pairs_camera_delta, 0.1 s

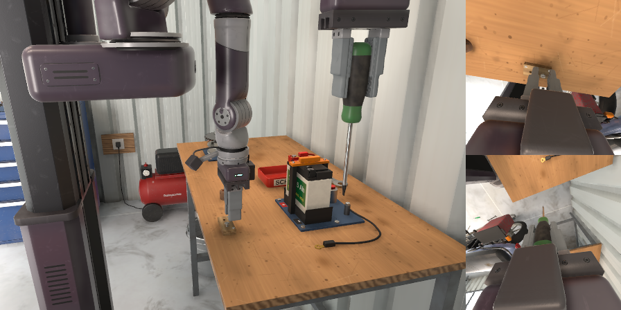R 162 -90 435, 1 95 31, 100 -4 9, 30. L 0 128 735, 1 95 32, 25 30 -92, 21. Base. Camera 395, -1 -95 -31

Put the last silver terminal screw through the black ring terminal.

R: position x=+0 y=+0 z=+0 rotation rx=+0.1 ry=+0.1 rz=-0.1 grip=-30 | L: position x=-2 y=+14 z=+1 rotation rx=+0.0 ry=+0.1 rz=-0.1 | base forward=+0 left=+0 turn_left=+0.0
